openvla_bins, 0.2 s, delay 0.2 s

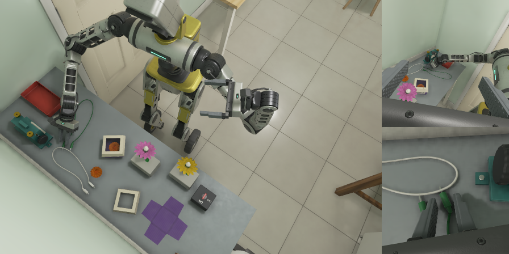R -630 67 1355, -29 87 39, -93 -35 8, 25. L 51 -101 936, -98 -8 19, 15 -92 36, 110. Base. Camera 1338, 7 -40 -91

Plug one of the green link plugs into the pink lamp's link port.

128 129 129 128 128 128 59 128 128 128 128 128 128 255 128 128 128
